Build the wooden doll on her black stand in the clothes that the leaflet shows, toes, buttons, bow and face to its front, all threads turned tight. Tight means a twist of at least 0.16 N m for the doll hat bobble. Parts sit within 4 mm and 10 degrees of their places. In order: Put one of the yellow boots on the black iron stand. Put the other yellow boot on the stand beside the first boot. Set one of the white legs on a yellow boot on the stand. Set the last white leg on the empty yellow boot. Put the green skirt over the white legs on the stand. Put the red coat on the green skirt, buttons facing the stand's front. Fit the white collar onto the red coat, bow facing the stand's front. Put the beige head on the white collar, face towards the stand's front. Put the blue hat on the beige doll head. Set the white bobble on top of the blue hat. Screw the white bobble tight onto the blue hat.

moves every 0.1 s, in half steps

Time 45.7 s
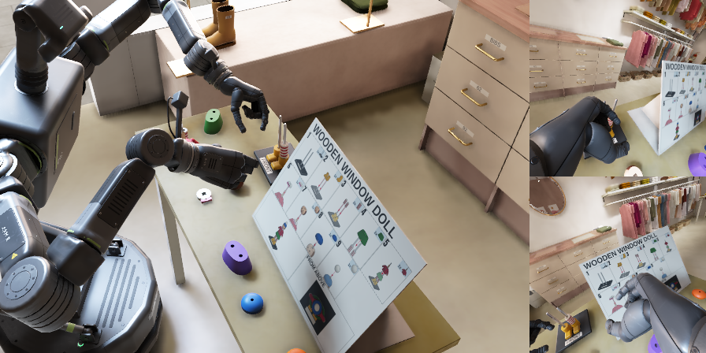C544 R491686456531565569591500459024t515520624i515574625m506543574r490540566l479539560e414679368 L496708511515564425402500480020t515478625i515428626m506457574r490460566l479461559e425665610

L485532510
L484512504
hold
L498500501500500500500
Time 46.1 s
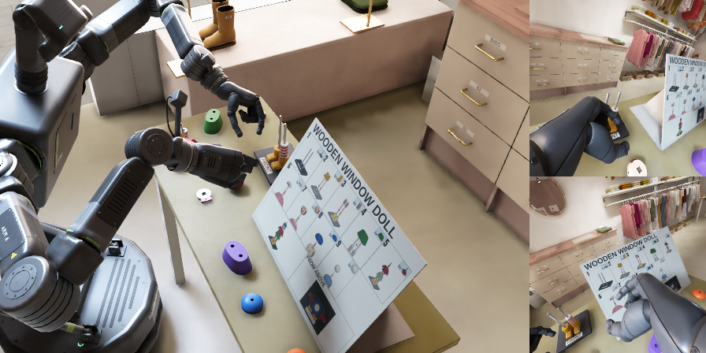C544 R491685456531565569591500459024t515520624i515574625m506543574r490540566l479539560e414678368 L493712513516564425402500479020t515478625i515428626m506457574r490460566l479461559e424669612

hold
hold
R498496501 L497496499
R496486500e502498504 L496486500e499514503
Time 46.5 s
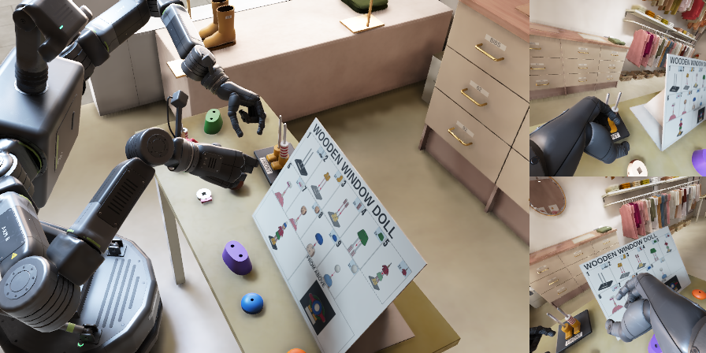C544 R491685456531565569591500459024t515520624i515574625m506543574r490540566l479539560e414678368 L494713513516564425402500479020t515478625i515428626m506457574r490460566l479461559e424669612

R494470501499500498500e501494506 L496470500499500498500e497524506
R493454499e498484510 L496454500e491520505
R494444501e497474511 L496444500501500497500e489506501
R496436500e496466513 L496436502e489498497
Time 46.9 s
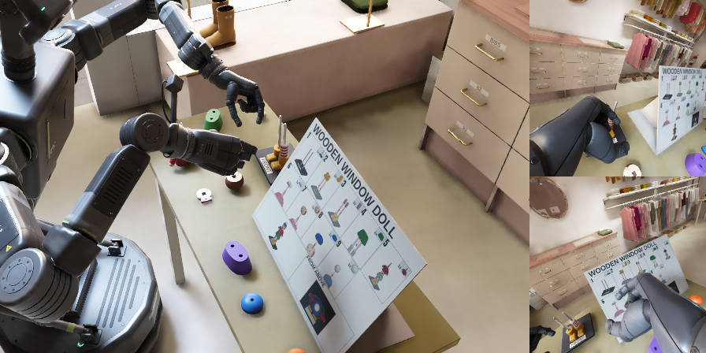C544 R490675456532565569591499459024t515520624i515574625m506543574r490540566l479539560e413675369 L493702513517564425402501479020t515478625i515428626m506457574r490460566l479461559e422671613

R498444501e495464512 L498444501e490492494
R500448500e492462511 L500448500e489484492
R500454500e491462509 L500454500e491480491
R500454500e490462507 L500454500e491480491
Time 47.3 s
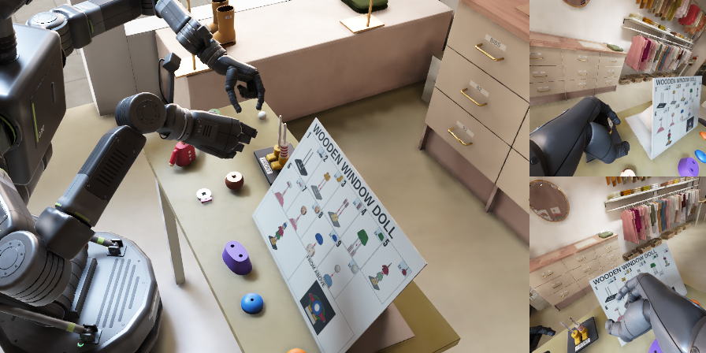C544 R490665456532565569591499459024t515520624i515574625m506543574r490540566l479539560e412667372 L493692513517564425402501479020t515478625i515428626m506457574r490460566l479461559e420668612

R500458500e490464507 L498458501e491480491
R500458500e491464509 L500458500e491482491
R500456500e493464508 L500456500e492484489
R500458500e493464508 L499458498e492486489
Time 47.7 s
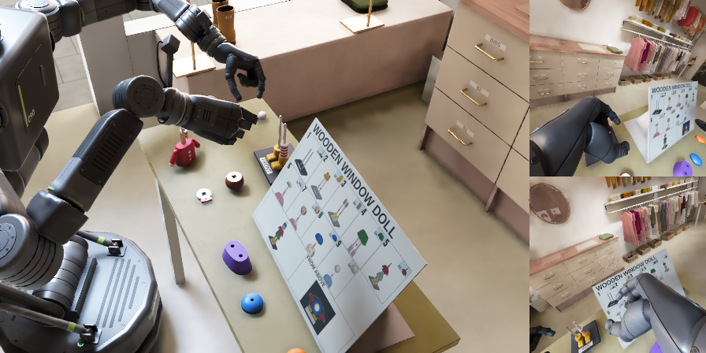C544 R490656456532565569591499459024t515520624i515574625m506543574r490540566l479539560e410659373 L493683513517564425402501479020t515478625i515428626m506457574r490460566l479461559e418665610

R498462501e494468510 L498462501e492492489
R500466500e494472510 L500466500498500501500e491500487
R502476499e493478508 L500476500499500503500e492508484
R502492499501500502500e497492506 L500492500e494520485
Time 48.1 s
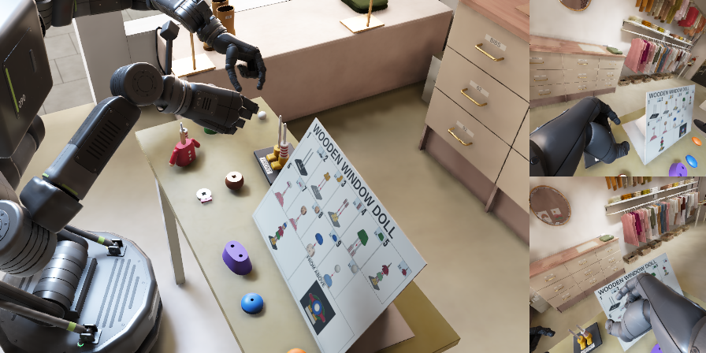C544 R491651456531565569591499459024t515520624i515574625m506543574r490540566l479539560e409653375 L493678513516564425402500479020t515478625i515428626m506457574r490460566l479461559e416664607

Le498520492
hold
hold
hold
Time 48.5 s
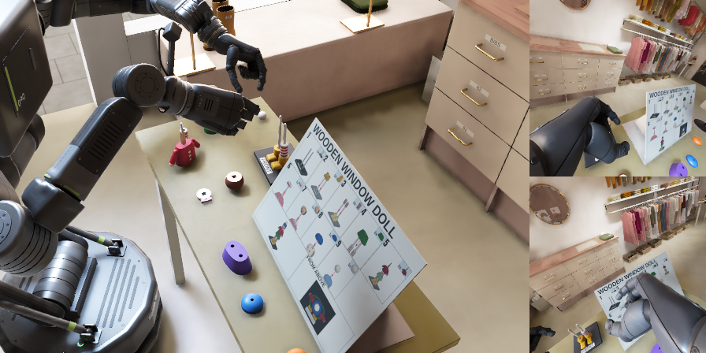C544 R491651456531565569591500459024t515520624i515574625m506543574r490540566l479539560e409654375 L494679513516564425402500479020t515478625i515428626m506457574r490460566l479461559e416667606

hold
L489508508t500501500i500499500
L477520517
L462540531500502500500
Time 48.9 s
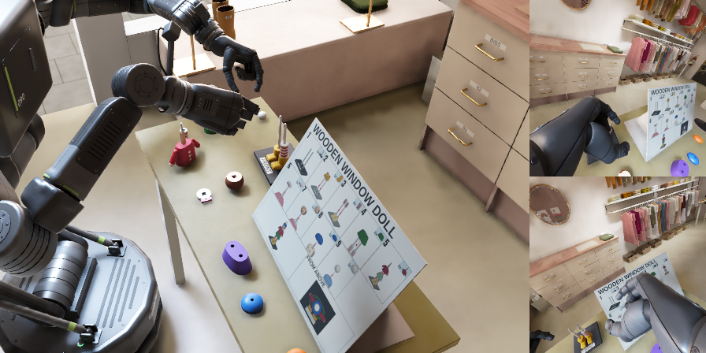C544 R491651456531565570591500459024t515520624i515574625m506543574r490540566l479539560e409654375 L492681514516564425402500479021t515479625i515427626m506457574r490460566l479461559e414667608

L453552540
L445564549500506500500
L440568549500506500500
L436568549500508500500
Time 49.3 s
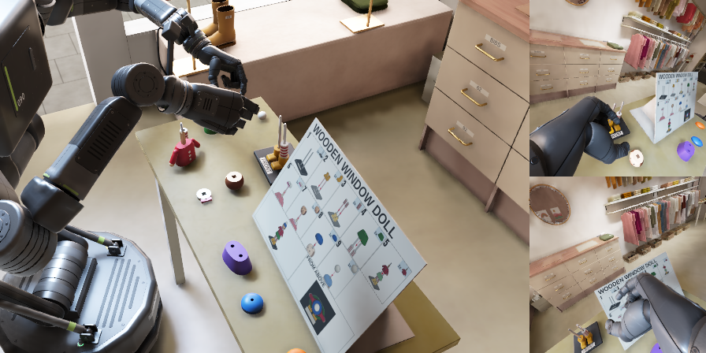C544 R491651456531565570591500459024t515520624i515574625m506543574r490540566l479539560e409654375 L481693523514564425402500482022t515479625i515427626m506457574r490460566l479461559e401669617

L430564548500508500500
L427562550500508500500
L427560550500508500500
L429560550500508500500
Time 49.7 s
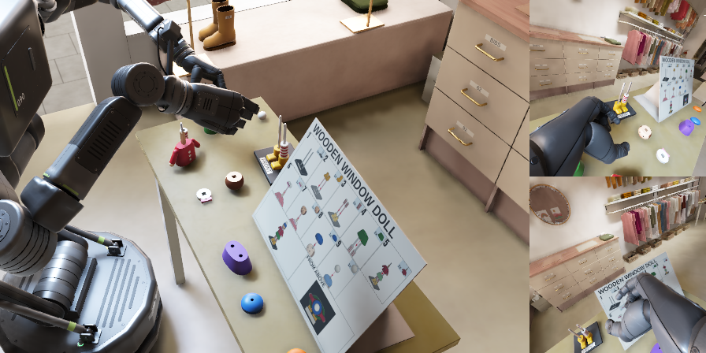C544 R491651456531565570591500459024t515520624i515574625m506543574r490540566l479539560e409654375 L465708535509564424401500488022t515479625i515427626m506457574r490460566l479461559e385666625

L433562553500508500500
L433562553500508500500
L436564554500506500500
L446554544500504500500
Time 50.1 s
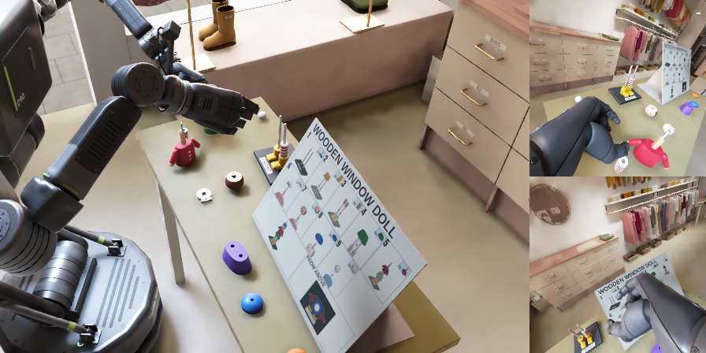C544 R491651456531565570591500459024t515520624i515574625m506543574r490540566l479539560e409654375 L452721546506564424400500492022t515479625i515427626m506457574r490460566l479461559e374660629

L456544532500504500500
L465536523500504500500
L473530514
L483522507
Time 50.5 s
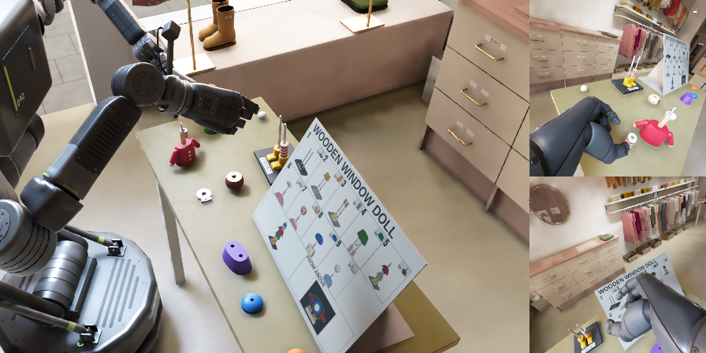C544 R491651456531565569591500459024t515520624i515574625m506543574r490540566l479539560e409654375 L446727550505564423400500494022t515479625i515427626m506457574r490460566l479461559e368660630

hold
L497502499
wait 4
L499498498
hold
hold
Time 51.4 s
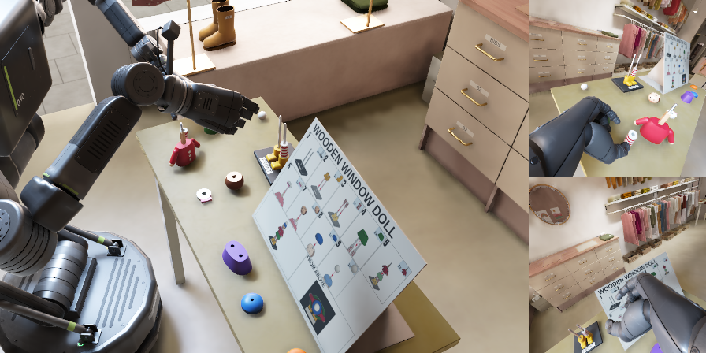C544 R491651456531565569591500459024t515520624i515574625m506543574r490540566l479539560e409654375 L445729550505564423400500494022t515479625i515427626m506457574r490460566l479461559e367661630

L501510484t500498500i500502500
L501520472500502500500t500493499i500506499m500500499r500500499
L503528462t500497500i499503500m500500501r500500501
L503528462t500496499i500504499m500500501r500499500
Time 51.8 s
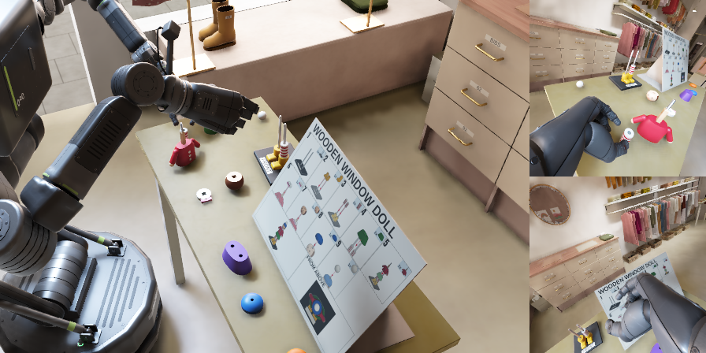C544 R491651456531565569591500459024t515520624i515574625m506543574r490540566l479539560e409654375 L446733546504564423400500495015t515474624i515431625m506457573r490460566l479461559e369667628

L500524466t500501500i499500500r500500501e511538487
L499518476
L501508488i500499500
hold
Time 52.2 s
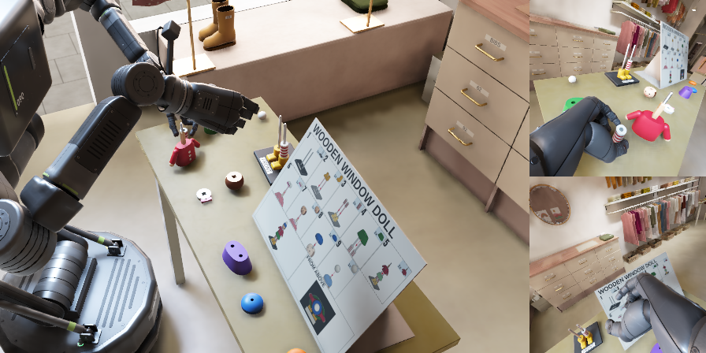C544 R491651456531565569591500459024t515520624i515574625m506543574r490540566l479539560e409653375 L446737540504564423400500495016t515475624i515431625m506457574r490460566l479461559e371673626

hold
L497498499
hold
hold
Lt500495500i500504500
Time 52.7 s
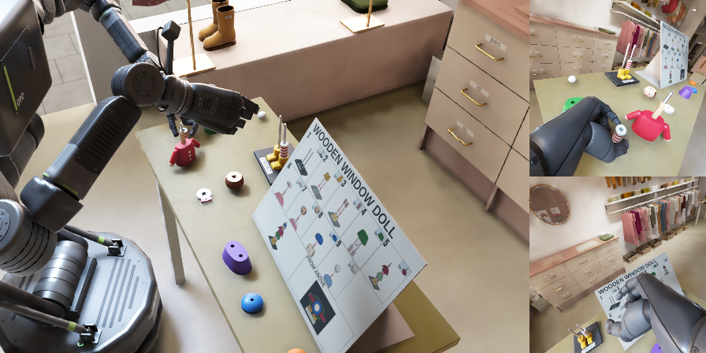C544 R491651456531565569591500459024t515520624i515574625m506543574r490540566l479539560e409653375 L446737540504564423400500495016t515475624i515431625m506457574r490460566l479461559e371673626

hold
hold
Lt500496500i500504500
Lt500497500i500504500
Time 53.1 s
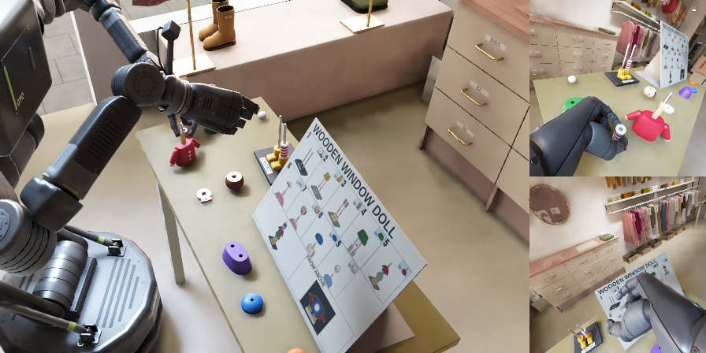C544 R491651456531565569591500459024t515520624i515574625m506543574r490540566l479539560e409653375 L446737540504564423400500495009t515470624i516435625m506457574r490460566l479461559e371673626

Lt500497500i500504500
Lt500501500i499500500
Lt500496499i500504499m500500499r500500499
Lt501492498i501507498m500500497r500500497l501499498
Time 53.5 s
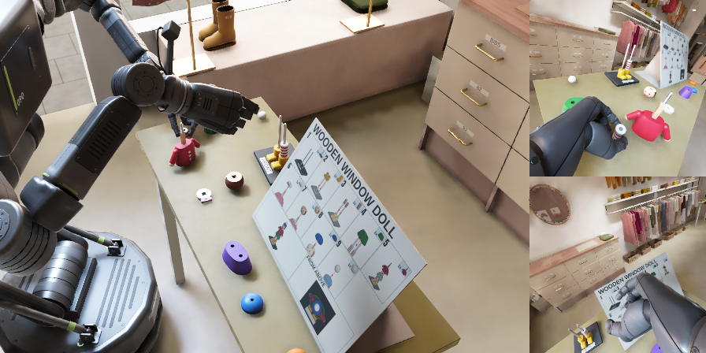C544 R491651456531565569591500459024t515520624i515574625m506543574r490540566l479539560e409653375 L446737540504564423400500495008t515470624i515436626m506457574r490460566l479461559e371673626

hold
L500492500i501507498m500500497r500500497l501500497
L500478500t500493498m500500497r500500497l500500498
L504460498500498500500t500495499i500505499m500500497r500500497l500500498
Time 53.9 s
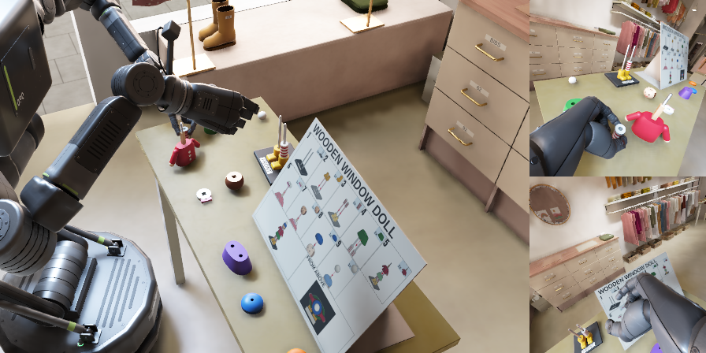C544 R491651456531565569591500459024t515520624i515574625m506543574r490540566l479539560e409653375 L446735541504564423400500495006t515468624i516437625m506457570r490460563l479461556e371672627

L511442494500494500500t500497499i500503499m500500497r500500497l500499498
L529430487500488500500r500499498
L552422479500482500500
L574422473500476500500
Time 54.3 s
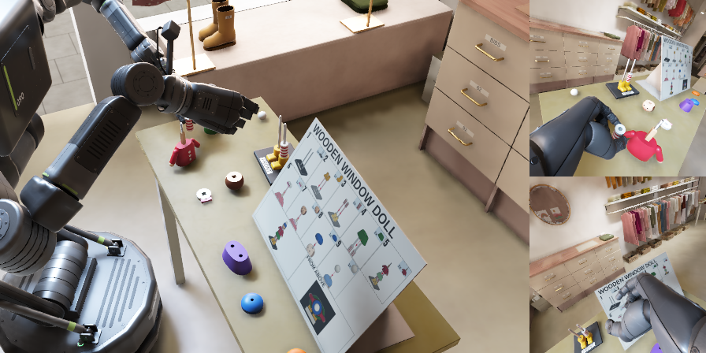C544 R491651456531565569591500459024t515520624i515574625m506543574r490540566l479539560e409653375 L450724539508564424401500489006t515468624i515437625m506457568r490460560l479460554e373668627

L586426471500474500500
L591430471500472500500e567546468
L593434471500468500500e575548458
L596440472501468497500e581550448
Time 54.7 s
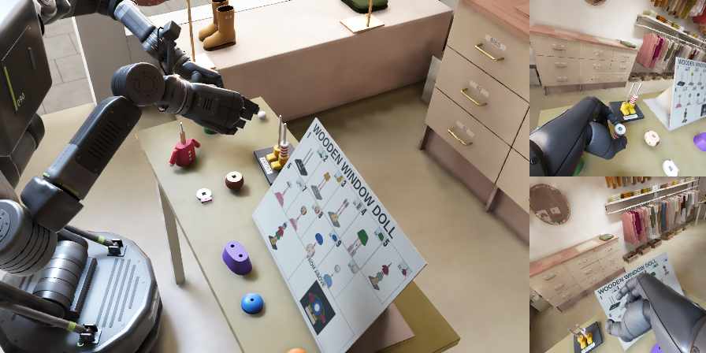C544 R491651456531565569591500459024t515520624i515574625m506543574r490540566l479539560e409654375 L471708533524564427405499468006t515468624i515437625m506457568r490459560l479460554e386676621

L597444470501468497500e588548436
L598450467500468500500
L599448464500468500500
L597454465500472500500t501495499i501505499
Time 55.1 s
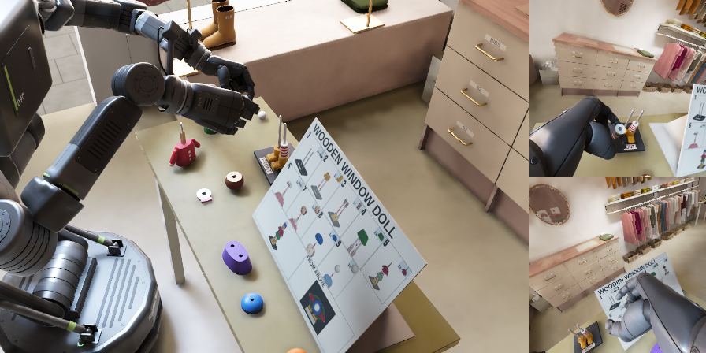C544 R491651456531565569591500459024t515520624i515574625m506543574r490540566l479539560e409654375 L492698527539564434414500449006t515468624i515437625m506457568r490459560l479460554e404685607

L595458466501476497500r500499500e584506415
L584472470501480497500t501494499i501506499m500499499r500499499e568498426
L564486476500486500500t501493498i501507498m500499498r500499498l500499499e549498443
L540502486500490500500m500499498l500499498e527502461
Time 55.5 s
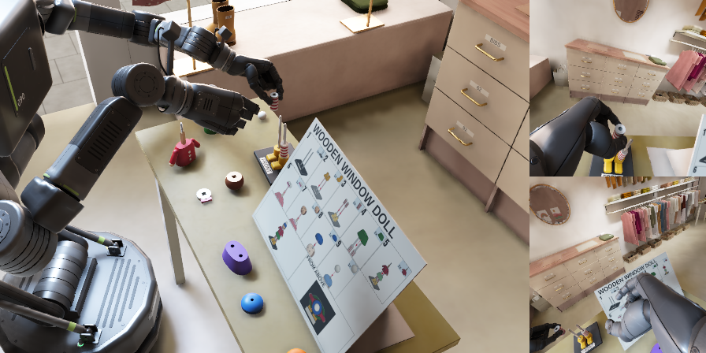C544 R491651456531565570591500459024t515520624i515574625m506543574r490540566l479539560e409653375 L510692520548564440422500437006t515468624i516437625m506456567r490458559l479460554e419685592

L518514495m500500498r499499498
L504516500t500497499i500504499m500500499r499500500
Lm500500501r500500501l500501501
Lm500500502l500501502
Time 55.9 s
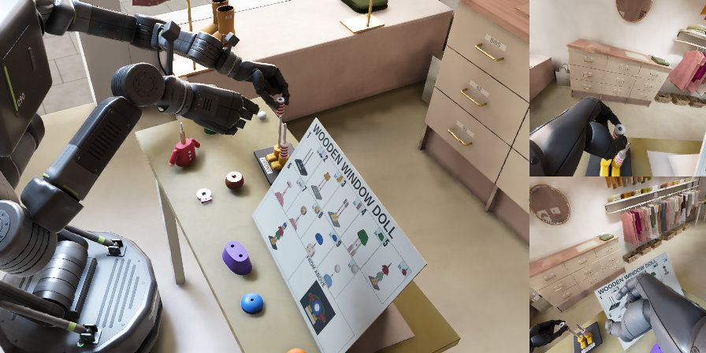C544 R491651456531565570591500459024t515520624i515574625m506543574r490540566l479539560e409653375 L512695519550564442424500435006t515468624i516437625m506456565r490458558l478459552e420686589

Lr500500502
hold
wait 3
L497496504
hold
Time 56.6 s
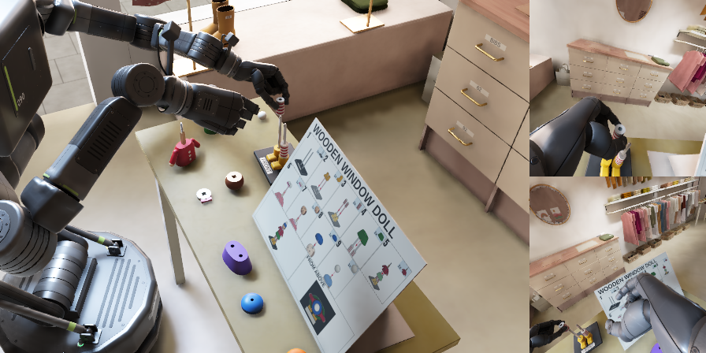C544 R491651456531565570591500459024t515520624i515574625m506543574r490540566l479539560e409653375 L512695520550564442424500435007t515468624i515437625m506456567r490458560l478460554e419686589

hold
hold
L501506497
L502512495
L502518495
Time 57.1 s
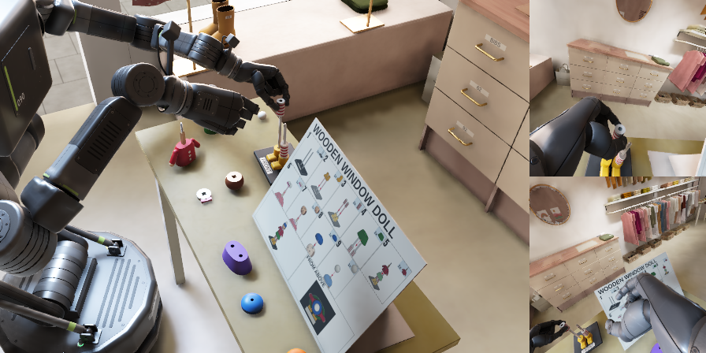C544 R491651456531565570591500459024t515520624i515574625m506543574r490540566l479539560e409653375 L513696519550564442424500435007t515468624i515437625m506456567r490458560l478460554e419687589

L499518498
L498530501
L498542501
L498554501
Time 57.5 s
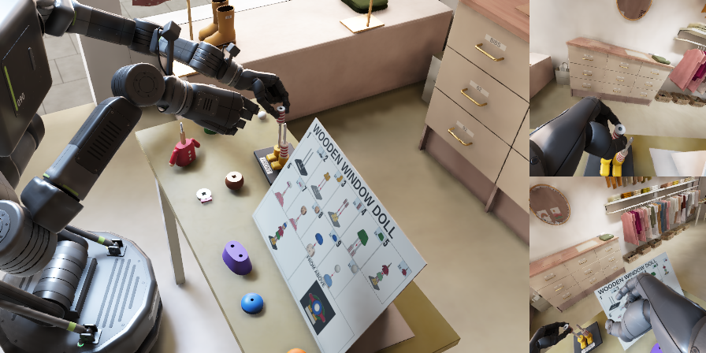C544 R491651456531565570591500459024t515520624i515574625m506543574r490540566l479539560e409653375 L513703519550564442424500435007t515468624i515437625m506456567r490458560l478460554e418690588

L498556501e489518497
L498560501e489518497
L498558501e488520495
L498556501e488522490
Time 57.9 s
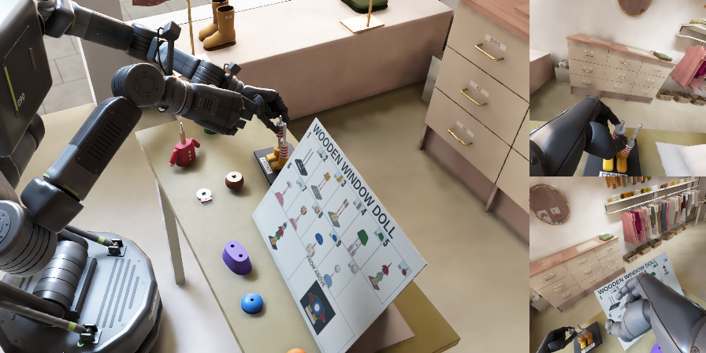C544 R491651456531565569591500459024t515520624i515574625m506543574r490540566l479539560e409654375 L513715519550564442424500435007t515468624i515437625m506456567r490458560l478460554e415694587

L498550501e490518489
L498538501
L498524501
L498510501
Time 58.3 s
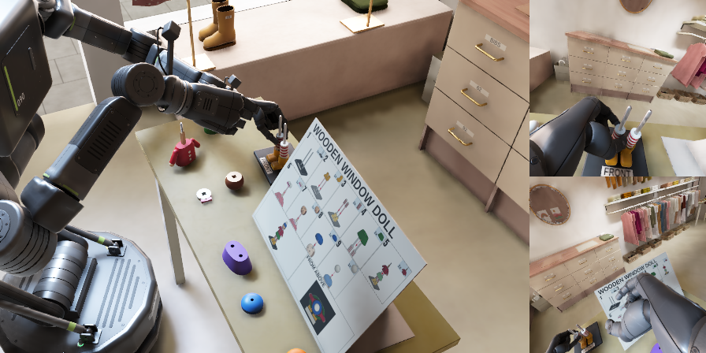C544 R491651456531565570591500459024t515520624i515574625m506543574r490540566l479539560e409653375 L513724519550564442424500436007t515468624i515437625m506456567r490458560l478460554e413697586

hold
hold
Li500503500m500500501
Lt500499500i500501500
Lt500501500i500499500m500500499
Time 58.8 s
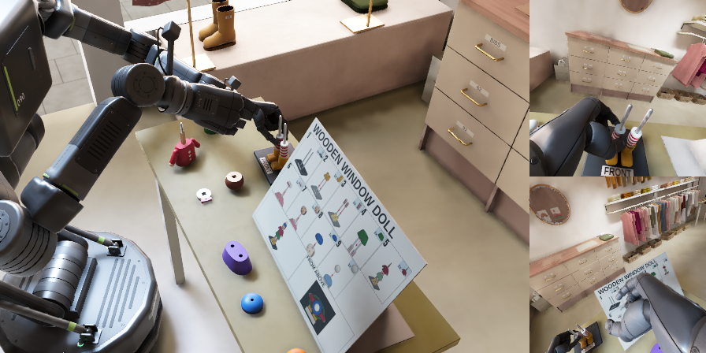C544 R491651456531565570591500459024t515520624i515574625m506543574r490540566l479539560e409653375 L513724519550564442424500435007t515468624i515437626m506456567r490458560l478460554e413697586

Lt500502500m500500499
Lt500502500i500498500
Lt500503500i500497500
Lt500506500i500494500m500500502r500500501l500500501
